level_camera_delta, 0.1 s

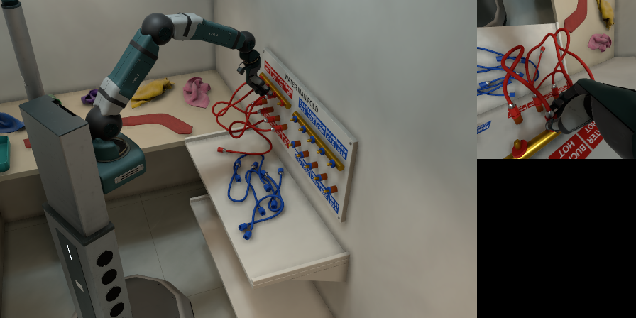R 105 931 1685, 67 70 -25, -38 61 70, 15, tips 11 29 126, 23 59 127, 3 58 128. Base. Camera 2046, 0 59 81, 100 0 0

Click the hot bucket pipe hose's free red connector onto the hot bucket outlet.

R498500497499500501486t524529490i498488496m502487494
